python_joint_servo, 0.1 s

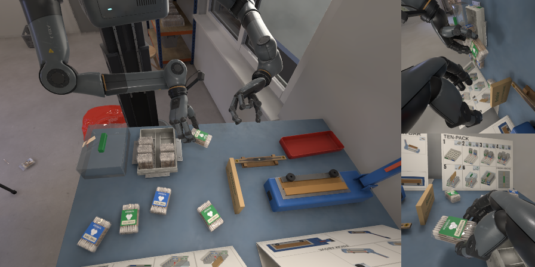R joints 32 22 -77 98 -21 -94 142, 522 18 83, 53 24 -81, 62 -77 17, 43, tips 17 16 124, 26 75 124, 6 75 124, -13 41 58. L joints 17 59 -26 104 117 -41 -137, 601 177 153, 82 -38 -43, 43 90 1, 52, tips 17 -12 124, 27 -81 125, 6 -81 125, -13 -40 67. Torso joints 774. Camera 869 -224 617, -49 39 -78, 53 84 8
right.servo_j([0.557, 0.378, -1.338, 1.719, -0.361, -1.649, 2.481])
right.gripper.move(0.043)
right.move_thumb(0.017, 0.016, 0.124)
right.move_index(0.026, 0.075, 0.124)
right.move_middle(0.006, 0.075, 0.124)
right.move_ring(-0.013, 0.041, 0.058)
left.servo_j([0.298, 1.032, -0.445, 1.810, 2.037, -0.707, -2.398])
left.gripper.move(0.052)
left.move_thumb(0.017, -0.012, 0.124)
left.move_index(0.027, -0.081, 0.125)
left.move_middle(0.006, -0.081, 0.125)
left.move_ring(-0.013, -0.040, 0.067)
torso.move(0.774)

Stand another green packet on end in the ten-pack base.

right.servo_j([0.596, 0.434, -1.384, 1.772, -0.362, -1.649, 2.361])
right.gripper.move(0.029)
right.move_thumb(0.018, 0.033, 0.121)
right.move_index(0.025, 0.067, 0.124)
right.move_middle(0.006, 0.067, 0.122)
right.move_ring(-0.013, 0.042, 0.057)
left.servo_j([0.297, 1.030, -0.446, 1.809, 2.037, -0.707, -2.400])
left.gripper.move(0.053)
left.move_index(0.026, -0.081, 0.125)
left.move_ring(-0.013, -0.041, 0.066)
torso.move(0.775)
